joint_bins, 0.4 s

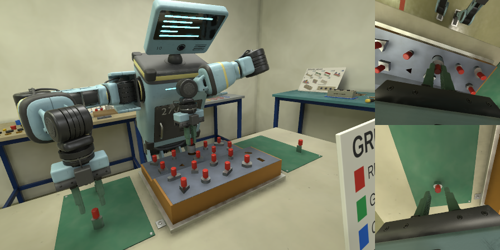R joints 116 67 -93 93 -89 87 -160, 504 -438 75, 0 1 -100, -10 100 1, 34. L joints 130 1 -101 107 -78 77 -72, 344 -69 98, 0 1 -100, -9 100 1, 15. Torso joints 423. Base. Camera 965 -391 378, -86 43 -29, 47 88 -7

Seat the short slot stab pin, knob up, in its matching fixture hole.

125 127 127 128 127 125 129 80 125 129 126 128 125 125 128 26 128 128 128 128
